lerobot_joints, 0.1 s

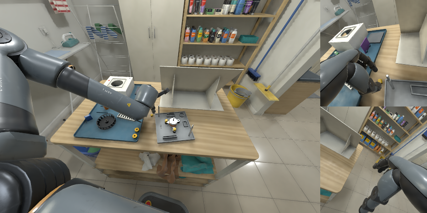R joints 6 81 52 104 -94 111 -172, 381 -419 371, 1 0 -100, 100 1 1, 96, tips 17 -13 122, 29 106 123, 6 107 125, -18 107 121. L joints 109 73 -123 137 52 -70 150, 521 175 68, 15 -21 -97, -64 -77 7, 15, tips 17 -24 124, 26 -69 125, 6 -43 75, -13 -40 67. Torso joints 596. Base. Head 15 45. Camera 130 20 513, 68 18 -71, 25 -97 0
{"right_j1.pos": 6.3, "right_j2.pos": 80.8, "right_j3.pos": 51.9, "right_j4.pos": 103.6, "right_j5.pos": -94.1, "right_j6.pos": 111.3, "right_j7.pos": -172.2, "right_grip.pos": 100, "right_thumb_x.pos": 16.9, "right_thumb_y.pos": -12.7, "right_thumb_z.pos": 121.9, "right_index_x.pos": 29.1, "right_index_y.pos": 106.0, "right_index_z.pos": 123.5, "right_middle_x.pos": 5.6, "right_middle_y.pos": 107.0, "right_middle_z.pos": 124.6, "right_ring_x.pos": -18.0, "right_ring_y.pos": 106.8, "right_ring_z.pos": 121.1, "left_j1.pos": 108.6, "left_j2.pos": 72.6, "left_j3.pos": -122.8, "left_j4.pos": 136.7, "left_j5.pos": 52.4, "left_j6.pos": -70.4, "left_j7.pos": 150.3, "left_grip.pos": 16, "left_thumb_x.pos": 16.8, "left_thumb_y.pos": -24.4, "left_thumb_z.pos": 124.0, "left_index_x.pos": 25.5, "left_index_y.pos": -69.1, "left_index_z.pos": 125.5, "left_middle_x.pos": 5.6, "left_middle_y.pos": -43.4, "left_middle_z.pos": 75.1, "left_ring_x.pos": -13.1, "left_ring_y.pos": -40.0, "left_ring_z.pos": 66.6, "t1.pos": 595.6, "forward.pos": 0.0, "left.pos": 0.0, "turn_left.pos": 0.0, "pan.pos": 14.6, "tilt.pos": 45.2}

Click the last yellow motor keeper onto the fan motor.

{"right_j1.pos": 6.3, "right_j2.pos": 80.9, "right_j3.pos": 51.9, "right_j4.pos": 103.6, "right_j5.pos": -94.1, "right_j6.pos": 111.4, "right_j7.pos": -172.2, "right_grip.pos": 100, "right_thumb_x.pos": 16.8, "right_thumb_y.pos": -12.7, "right_thumb_z.pos": 121.9, "right_index_x.pos": 29.1, "right_index_y.pos": 105.9, "right_index_z.pos": 123.5, "right_middle_x.pos": 5.6, "right_middle_y.pos": 107.0, "right_middle_z.pos": 124.6, "right_ring_x.pos": -18.0, "right_ring_y.pos": 106.8, "right_ring_z.pos": 121.1, "left_j1.pos": 106.6, "left_j2.pos": 72.8, "left_j3.pos": -121.4, "left_j4.pos": 136.5, "left_j5.pos": 51.6, "left_j6.pos": -71.0, "left_j7.pos": 150.2, "left_grip.pos": 11, "left_thumb_x.pos": 16.8, "left_thumb_y.pos": -28.4, "left_thumb_z.pos": 123.0, "left_index_x.pos": 24.5, "left_index_y.pos": -61.1, "left_index_z.pos": 123.5, "left_middle_x.pos": 5.6, "left_middle_y.pos": -43.3, "left_middle_z.pos": 75.0, "left_ring_x.pos": -13.3, "left_ring_y.pos": -40.1, "left_ring_z.pos": 66.1, "t1.pos": 595.4, "forward.pos": 0.0, "left.pos": 0.0, "turn_left.pos": 0.0, "pan.pos": 14.6, "tilt.pos": 45.2}
